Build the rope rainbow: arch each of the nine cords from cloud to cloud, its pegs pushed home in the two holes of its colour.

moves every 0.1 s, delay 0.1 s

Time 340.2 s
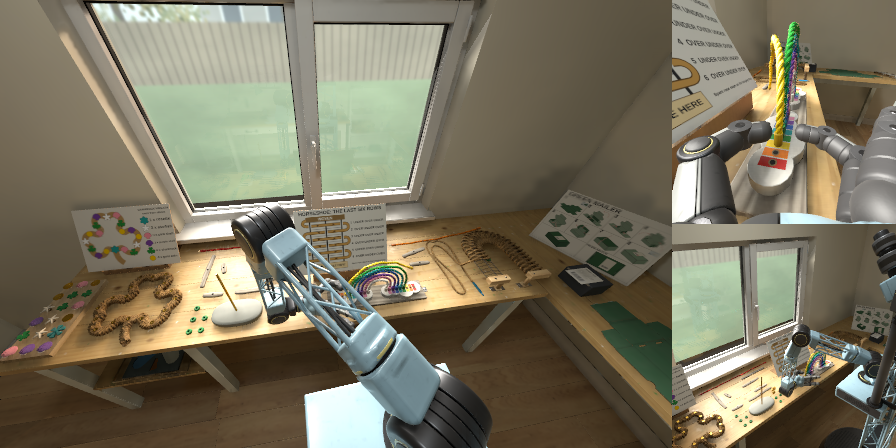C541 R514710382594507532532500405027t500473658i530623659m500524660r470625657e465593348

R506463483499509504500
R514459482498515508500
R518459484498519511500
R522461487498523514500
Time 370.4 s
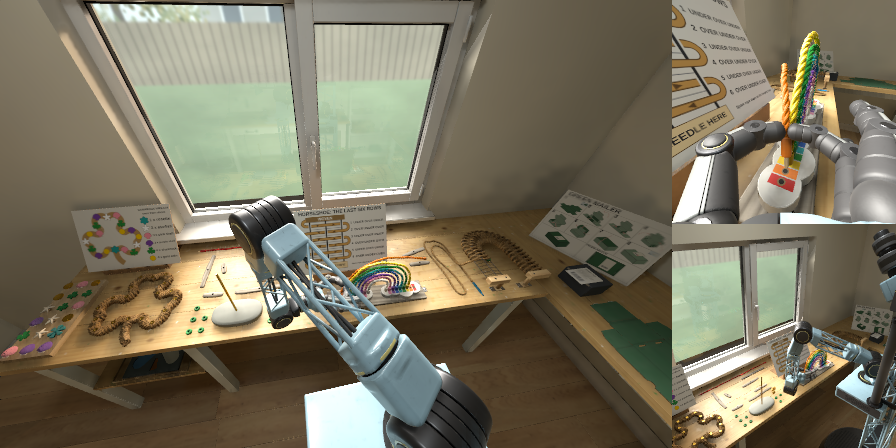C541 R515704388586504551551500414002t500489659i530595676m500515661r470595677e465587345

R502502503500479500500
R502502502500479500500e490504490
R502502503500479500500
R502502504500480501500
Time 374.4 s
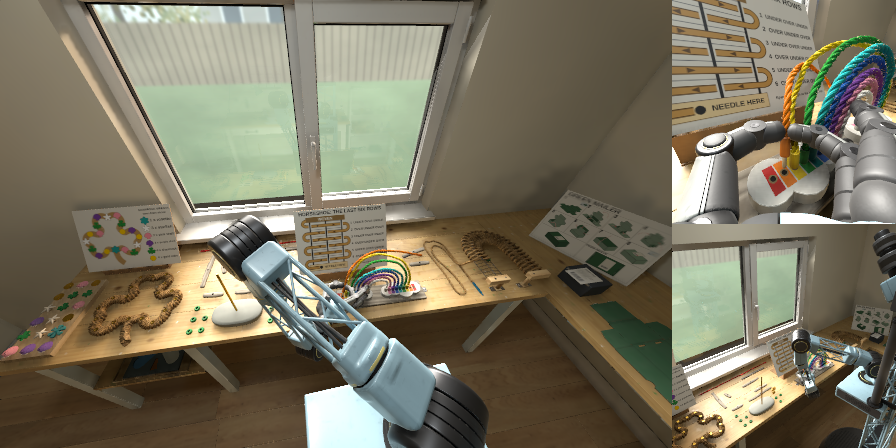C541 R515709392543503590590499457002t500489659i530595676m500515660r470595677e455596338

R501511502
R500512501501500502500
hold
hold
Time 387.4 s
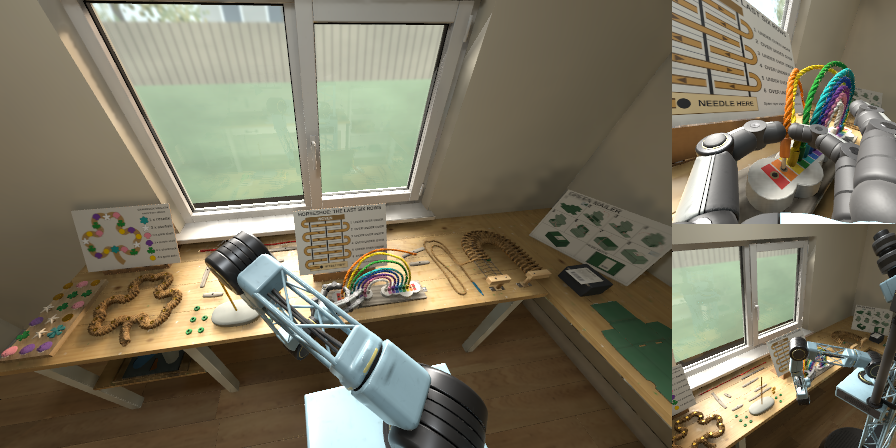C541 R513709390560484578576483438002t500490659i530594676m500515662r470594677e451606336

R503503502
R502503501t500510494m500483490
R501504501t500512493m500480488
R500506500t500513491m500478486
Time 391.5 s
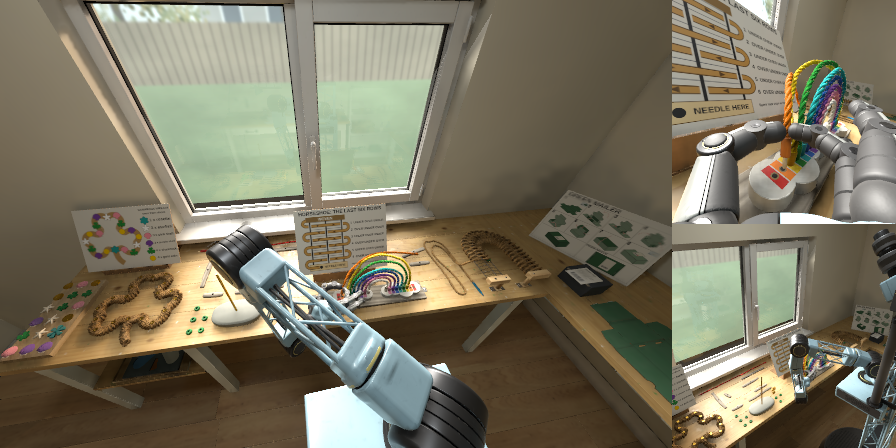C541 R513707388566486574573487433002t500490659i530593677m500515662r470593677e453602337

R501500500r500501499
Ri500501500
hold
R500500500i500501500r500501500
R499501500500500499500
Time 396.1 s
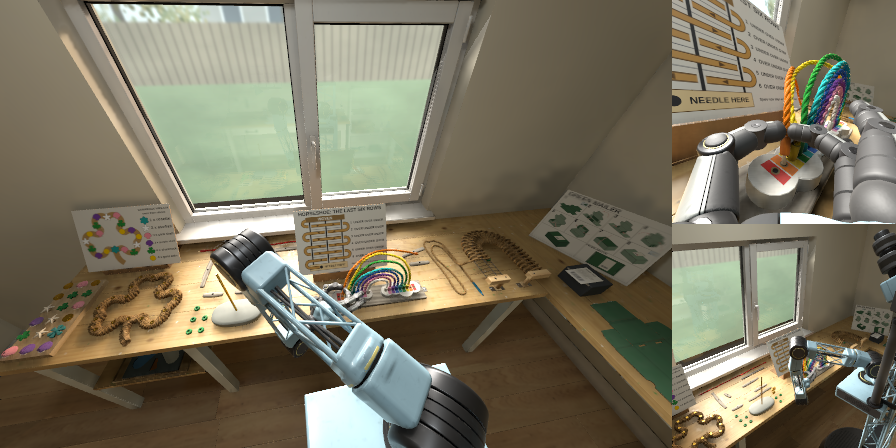C541 R514711390565486574573485433001t500490660i530595676m500515661r470594676e452606339

hold
R501505499500500502500
hold
hold
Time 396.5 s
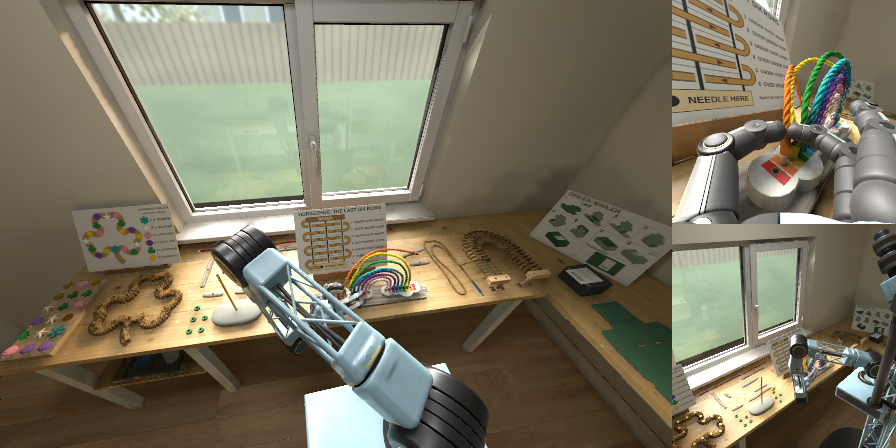C541 R514711390566489574573485433001t500490660i530595676m500514661r470594676e453604340

hold
hold
hold
hold
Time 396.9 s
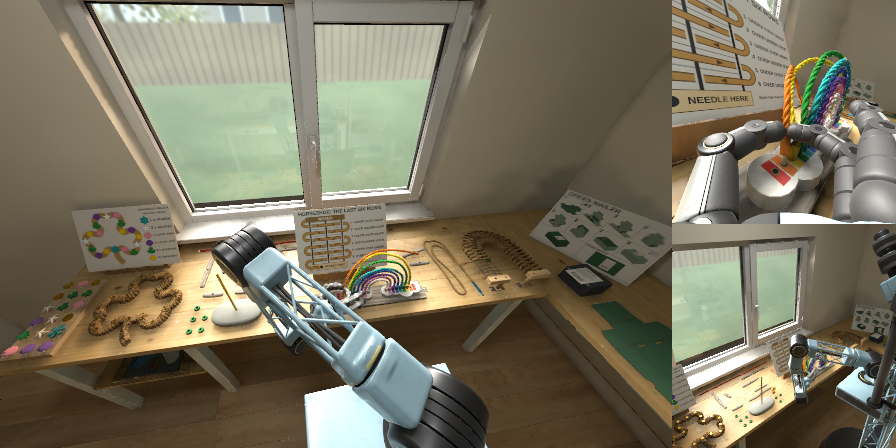C541 R514711390566489574573485433001t500490660i530595676m500514661r470594676e453604340

hold
hold
hold
hold
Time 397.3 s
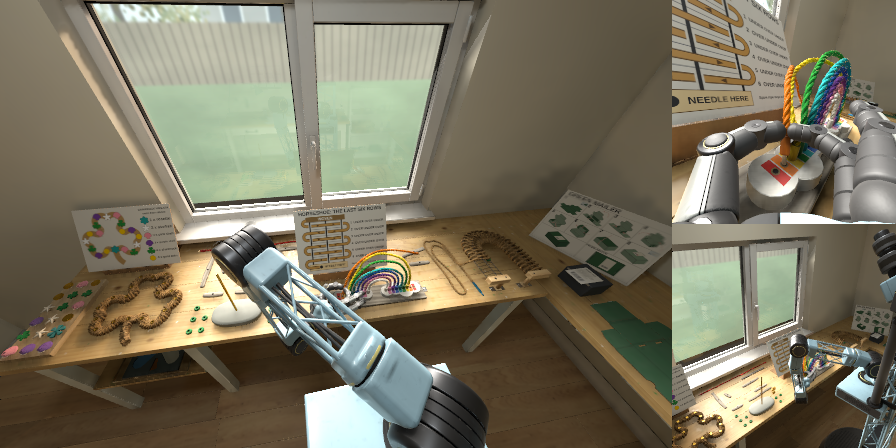C541 R514711390566489574573485433001t500490660i530595676m500514661r470594676e453604340

hold
R500506498
R499506496
R499506495
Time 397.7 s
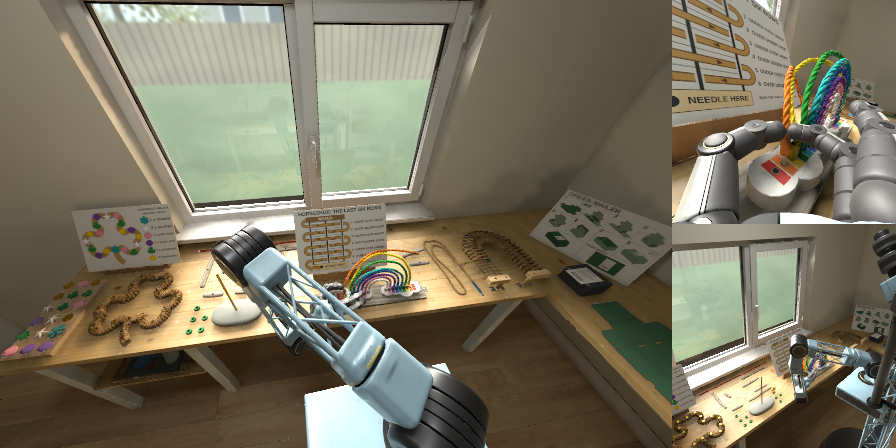C541 R514711390566489574573485433001t500490660i530595676m500514661r470594676e453604340

R499506495m500472481
hold
R499506496t500519485
hold
hold
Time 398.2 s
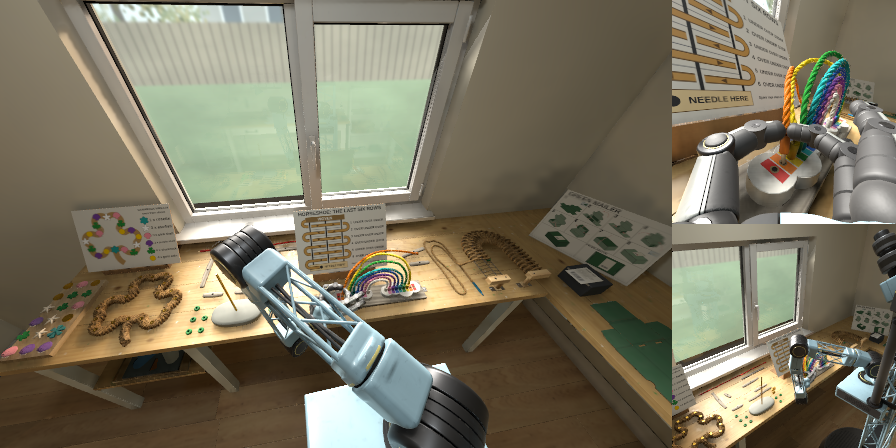C541 R514711389566489574573486433001t500490661i530595676m500514662r470594676e453604339

R498506496
R498505494
R498504494
R498504494t500520485
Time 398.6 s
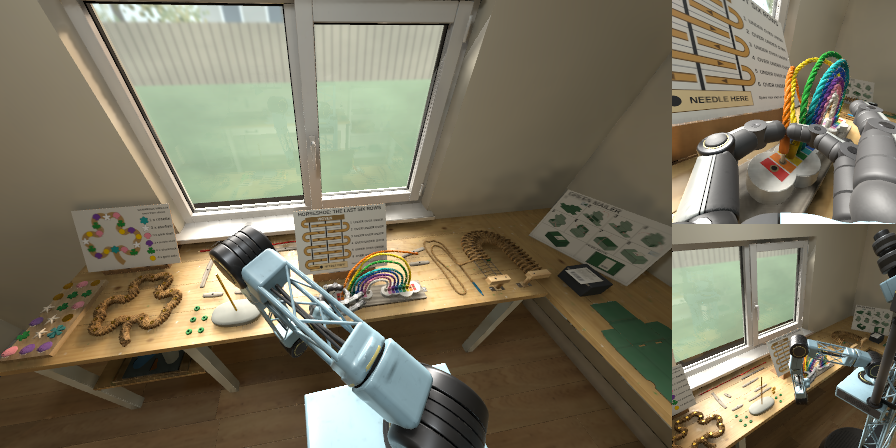C541 R514710388566489574573486433000t500490661i530595676m500513662r470594676e453604339

Rm500472480
hold
hold
hold
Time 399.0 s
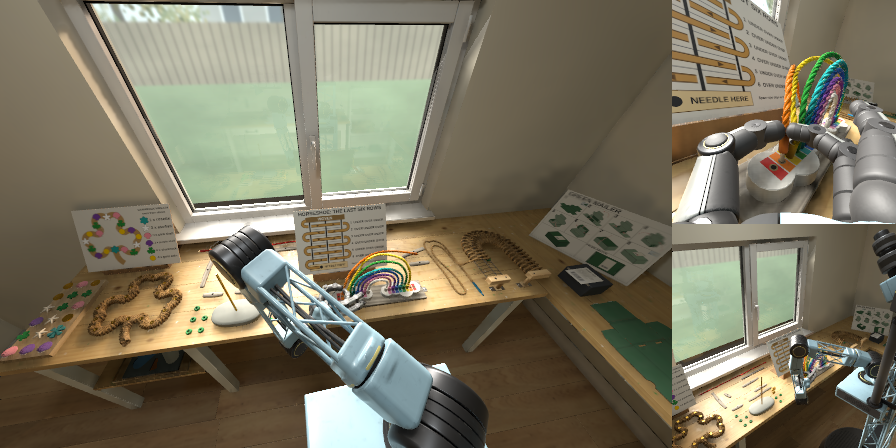C541 R513710388566489574573486433000t500489661i530595676m500513662r470594676e453604338

hold
R498505495
R497504494
R497504494t500521484
R497504494
hold
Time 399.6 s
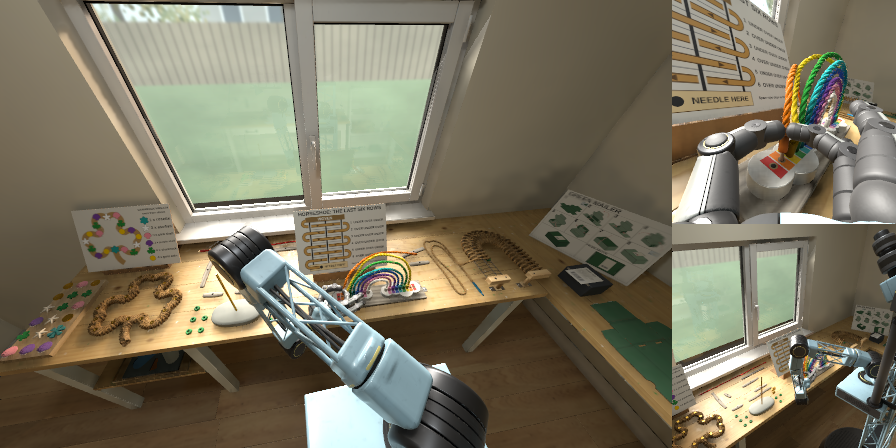C541 R513710387566489574573486433000t500490661i530595676m500513662r470594676e452604338

R499503496
hold
hold
hold
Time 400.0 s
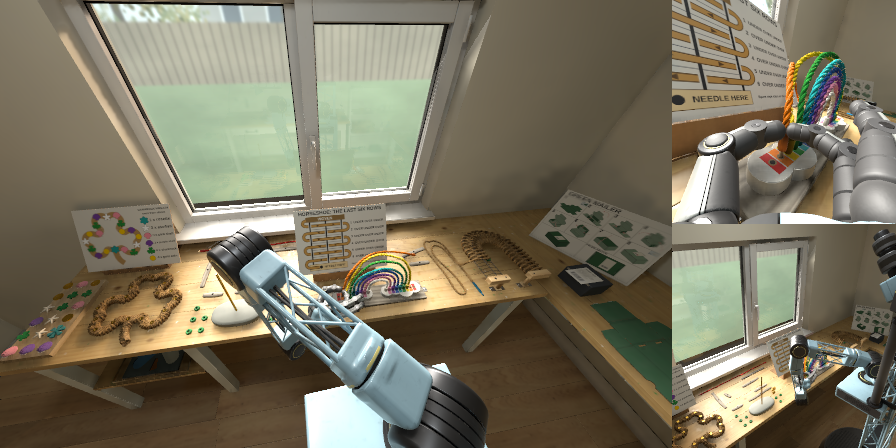C541 R513710386566489574573486433000t500490661i530595676m500513662r470594676e452604337

hold
R499503498500501502500
R498503498501502503500
R498502498502503504500
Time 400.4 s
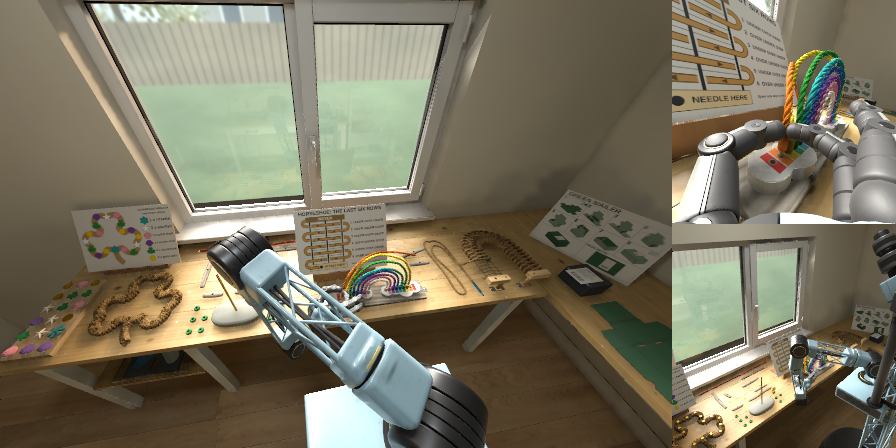C541 R513710386567490573572488432000t500490661i530595676m500513662r470594676e452603338

R498502498502503505500
R498503498503503505500
R498503498503503505500
R497503498502503505500
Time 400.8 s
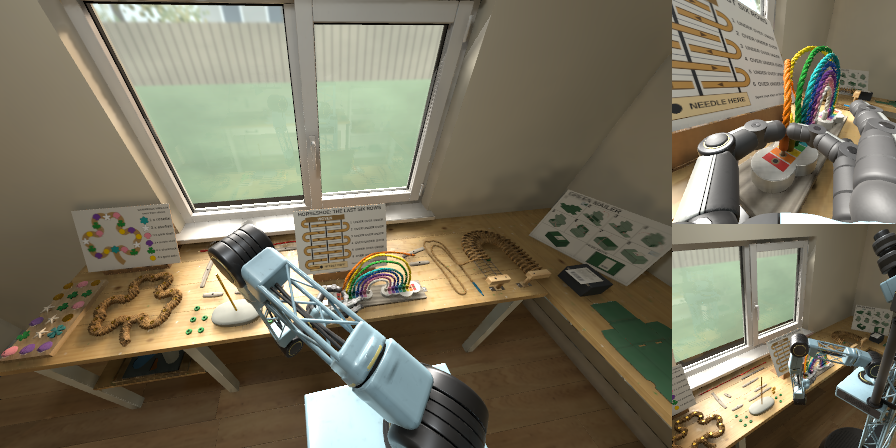C541 R512711385571491570570495429000t500490661i530595676m500513662r470594676e453602338

R498502499501502504500
R499501499501502503500
hold
hold
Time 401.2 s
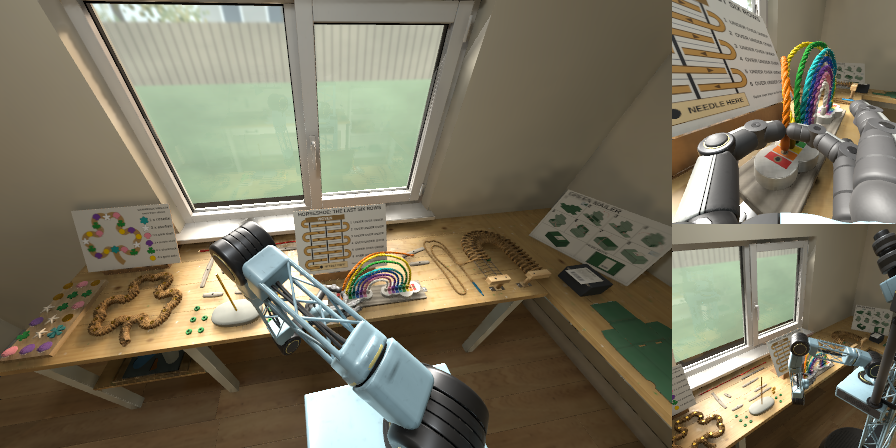C541 R512711385573493568568500427000t500490661i530595676m500513662r470594676e454600339

hold
R499502499499500501500
R499502499498500502500
R500502499497500503500
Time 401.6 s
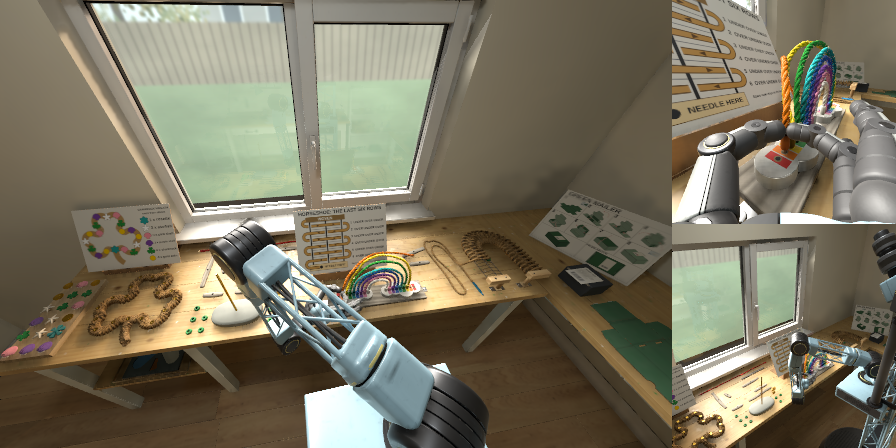C541 R512711385573494568568500426000t500490661i530595676m500513662r470594676e454600339

R500504499497500503500
R500506498497500503500
R499507498498500503500e504499505
R499508499
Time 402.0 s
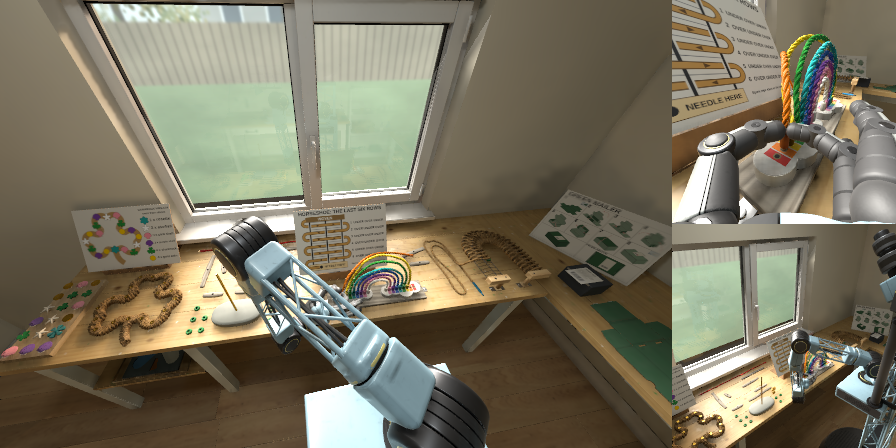C541 R512712385573499568568500427000t500490661i530595676m500513662r470594676e455597339

R500509500
R500509500
R500507499
hold
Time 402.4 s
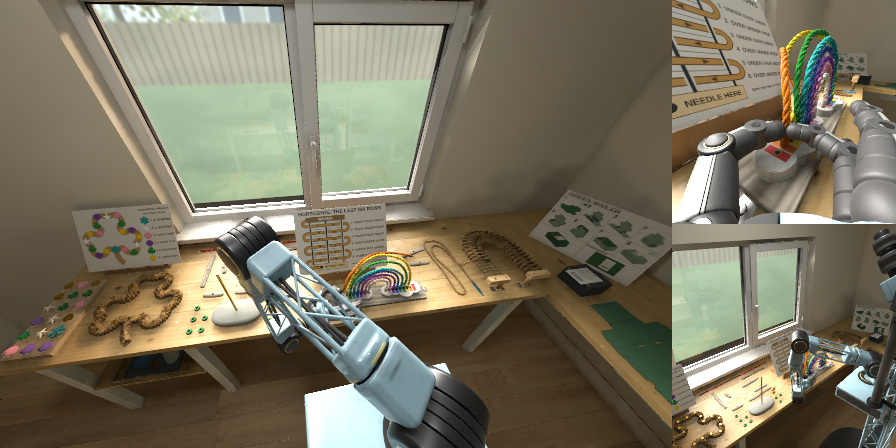C541 R512713385574499568568501426000t500490661i530595676m500513662r470594676e456598341

Rm500471480
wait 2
Rt500517487i500503498m500475482r500503499
R500505500t500504493i500514492m500488490r500514493
R500504500t500490497i500524485m500505496r500519489
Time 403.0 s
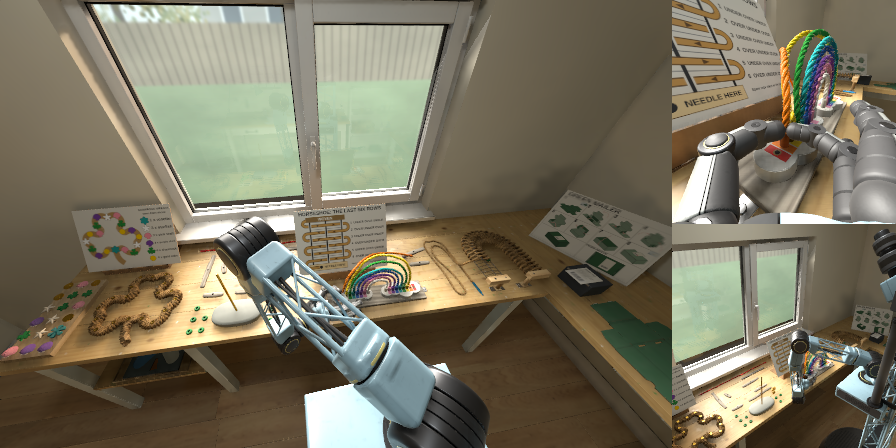C541 R512713385574499568568501426000t500490661i530596676m500513662r470596676e456599341

R500503499t500485497m500511498r500521487
R499501499t500483499i500515490m500513500r500518487
R499498498t500489500i500509493m500513502r500512491
R497496496t500495500i500507495m500504501r500507494
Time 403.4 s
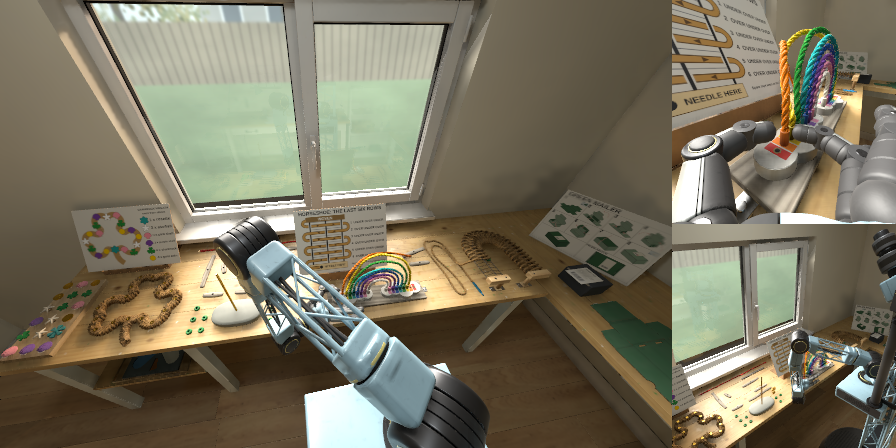C541 R512714384574500568568501426024t500476658i530620661m500523660r470620661e456598340

R496495494500501500500
R495488489501505502500m500498500
R497479485503511504500t500501500
R503467483505520507500
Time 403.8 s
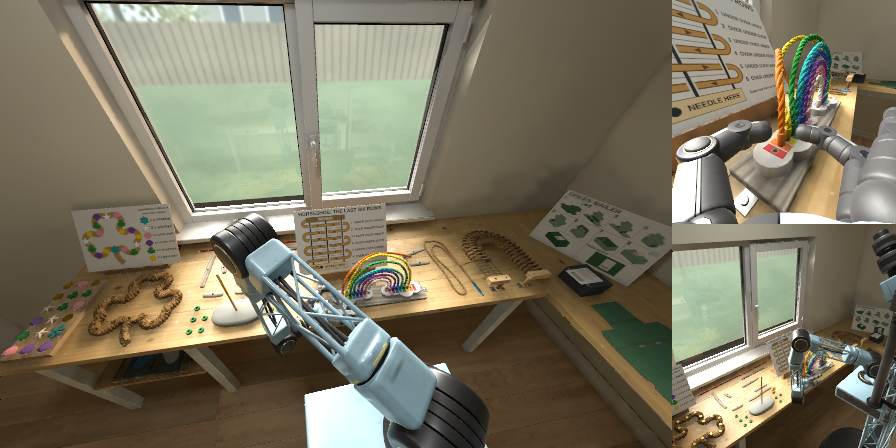C541 R510710381577501564564503423028t500473658i530625657m500525660r470624657e456595339

R509458483508528509500
R516451487510535512500
R521448491512540513500
R526448498513543514500
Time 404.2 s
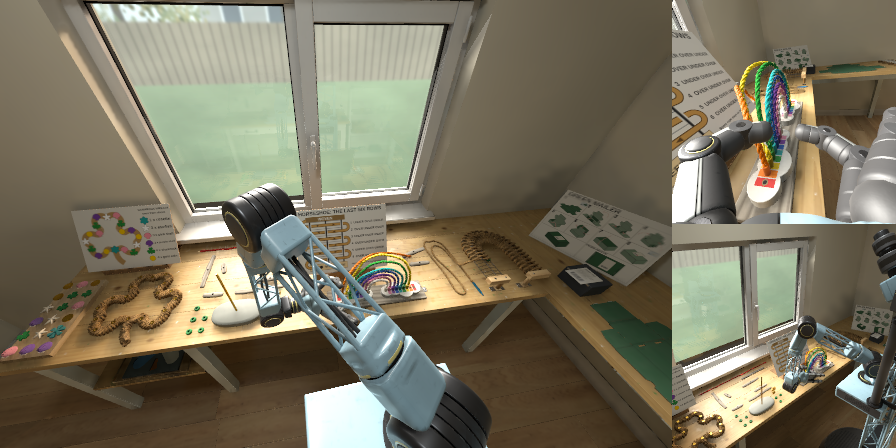C541 R515691374596509528526520405027t500474658i530625657m500524660r470624657e468576341

R529449502514544513500
R533452507515544513500
R535456510515544512500
R538460514516544512500
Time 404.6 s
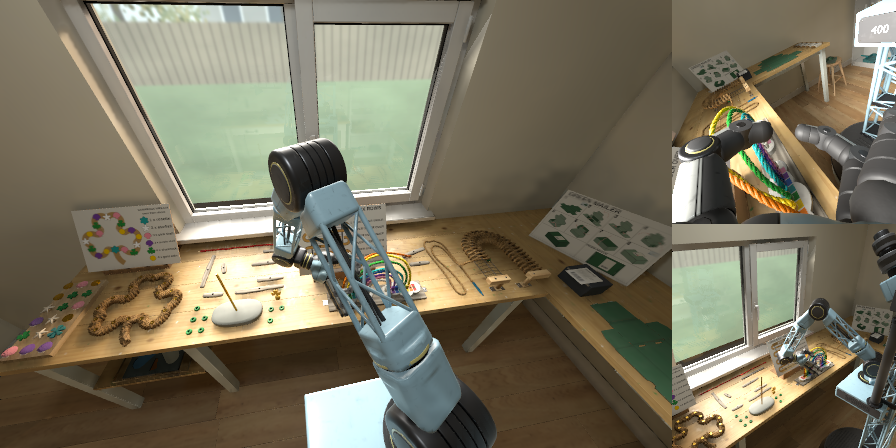C541 R527671373591529472462538416027t500474658i530625657m500524660r470624657e494553344

R540464517516544511500
R542469520516544511500
R544474522517544511500
R546479525517543510500
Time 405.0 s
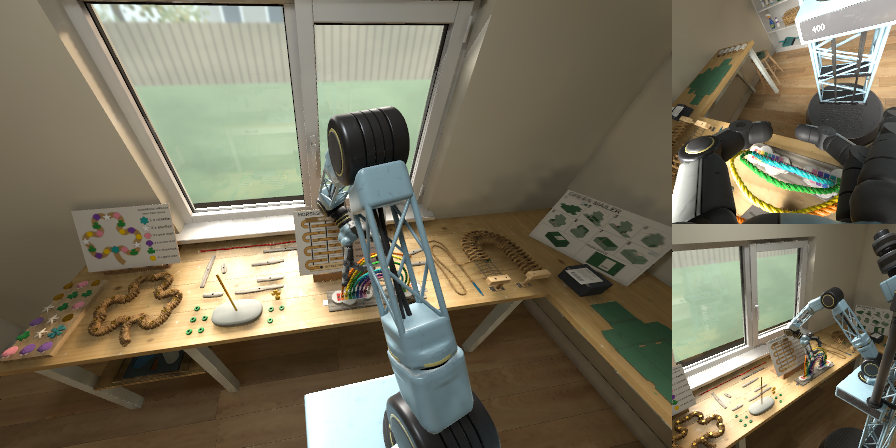C541 R543657380553554434416541466027t500474658i530625657m500524660r470624657e520540345

R547485527517543509500
R548493530518543509500
R549499532519543509500
R550506535519543509500
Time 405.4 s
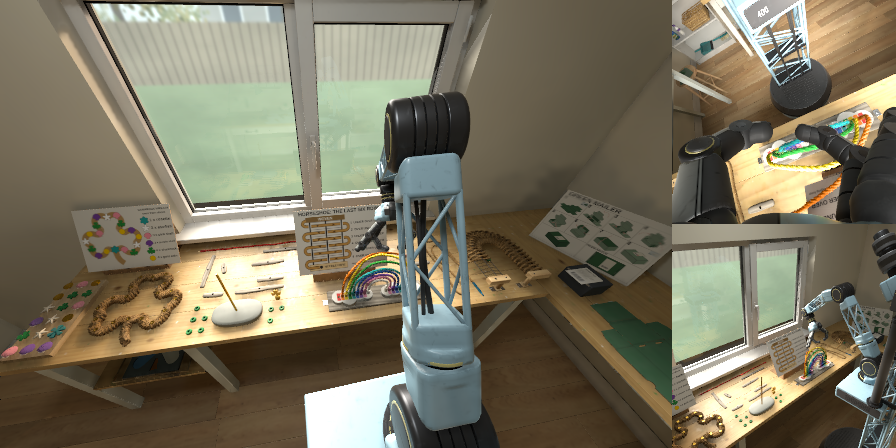C541 R561653392501575434410529532027t500474658i530625657m500524660r470624657e542535344

R550514538519542509500
R549522540518539508500
R547528541517536507500e538512509
R543534541514529505500
